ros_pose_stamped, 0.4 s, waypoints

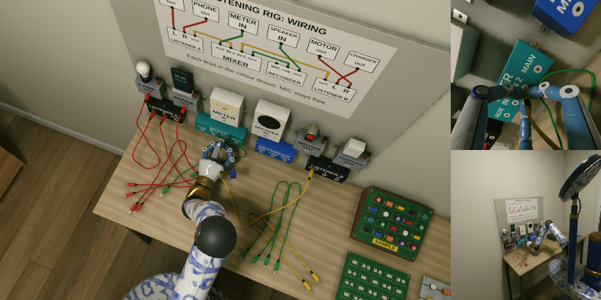R 670 94 109, 100 2 -6, -6 1 -100, 7, tips 0 -11 131, 10 5 132, -10 5 131. Base. Camera 199 -92 1282, 35 13 -93, 38 -92 1
pose: {position: {x: 0.6703, y: 0.0942, z: 0.1088}, orientation: {x: -0.518, y: 0.513, z: -0.479, w: 0.489}}
gripper: {position: 0.0069}
thumb: {thumb_x: 0.0000, thumb_y: -0.0111, thumb_z: 0.1311}
index: {index_x: 0.0103, index_y: 0.0054, index_z: 0.1315}
middle: {middle_x: -0.0102, middle_y: 0.0054, middle_z: 0.1314}
base: {forward: 0.0000, left: 0.0000, turn_left: 0.000}

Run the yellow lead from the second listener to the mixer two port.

pose: {position: {x: 0.6852, y: 0.0939, z: 0.1089}, orientation: {x: -0.519, y: 0.513, z: -0.478, w: 0.489}}
gripper: {position: 0.0000}
thumb: {thumb_x: 0.0000, thumb_y: 0.0032, thumb_z: 0.1196}
index: {index_x: -0.0098, index_y: -0.0061, index_z: 0.1123}
middle: {middle_x: 0.0096, middle_y: -0.0055, middle_z: 0.1122}
base: {forward: -0.0001, left: 0.0000, turn_left: 0.000}
